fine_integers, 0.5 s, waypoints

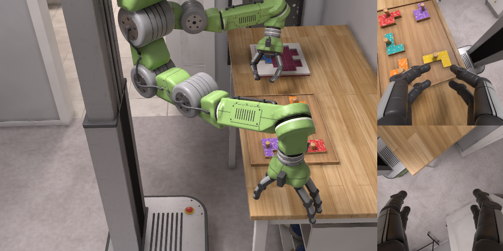R 426 -541 1068, 4 0 -100, 83 -56 3, 126, tips 18 -74 147, 18 74 147, -18 74 147, -18 -74 147. L 454 121 997, -18 -52 -84, -94 33 0, 37, tips 18 27 147, 18 -27 147, -18 -27 146, -18 26 146. Base. Camera 231 -1286 1923, -4 78 -63, 100 1 -4
42612,-54122,106813,27565,14728,598,12610,1842,-7383,14668,1842,7364,14674,-1842,7364,14674,-1842,-7364,14674,45431,12127,99740,15229,-21483,4599,3731,1842,2651,14674,1842,-2681,14656,-1842,-2683,14622,-1842,2648,14608,0,0,0

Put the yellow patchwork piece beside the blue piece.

42631,-54148,106790,27572,14730,606,12610,1842,-7381,14669,1842,7362,14675,-1842,7362,14674,-1842,-7362,14675,43644,4205,98576,10049,-23754,3121,3691,1842,2610,14664,1842,-2686,14651,-1842,-2690,14616,-1842,2656,14602,9,-1,0
